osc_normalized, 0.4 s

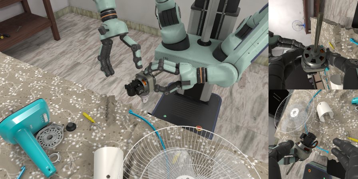R 677 -196 304, 36 46 -81, 15 -89 -44, 109, tips 0 -67 177, 15 65 178, -15 65 178. L 623 -100 242, 26 -94 -24, -6 23 -97, 61, tips 0 45 176, 15 -35 178, -15 -42 178. Camera 1224 128 777, -65 -33 -68, -45 90 -1

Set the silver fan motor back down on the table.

[-0.047, -0.060, -0.058, 0.155, -0.251, 0.216, -0.87, 0.000, -0.078, 0.001, 0.000, 0.077, 0.001, 0.000, 0.075, 0.001, 0.000, 0.000, 0.000, 0.000, 0.000, 0.000, 0.40, 0.000, 0.000, 0.000, 0.000, 0.000, 0.000, 0.000, 0.000, 0.000]
